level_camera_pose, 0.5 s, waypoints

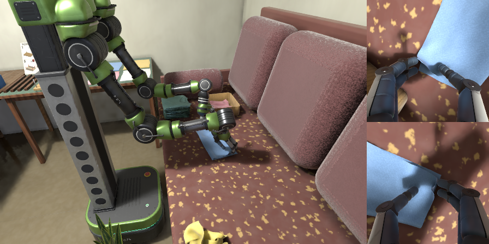R 186 724 846, 37 93 9, 69 -21 -70, 38, tips 0 -28 146, 12 27 147, -12 27 146. L 129 726 1070, 38 92 -8, -79 28 -55, 41, tips 0 30 146, 12 -28 147, -12 -28 147. Base. Camera 1454, -3 55 84, 100 5 0
R547681461537593509569479430038t500500500i500500500m500500500 L532681517538592492421528445041t500500500i500500500m500500500 B500500500

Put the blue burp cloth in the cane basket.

R547679462537593509569479431038t500499500 L532680517538592492421528445040t500499500m500499500
